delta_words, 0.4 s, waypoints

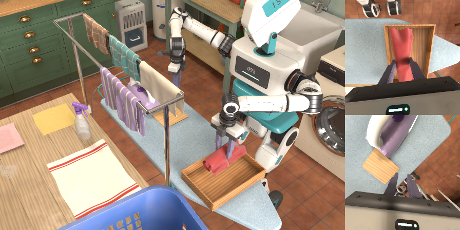R 15 1115 1503, 0 100 0, 34 0 94, 31. L 208 1096 1027, 0 100 0, 69 0 -72, 47. Base. Camera 2102, 0 66 76, 100 1 0

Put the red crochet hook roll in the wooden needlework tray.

R right 0 L right 4 down 24 near 13 cw 7 close 3 B500500500
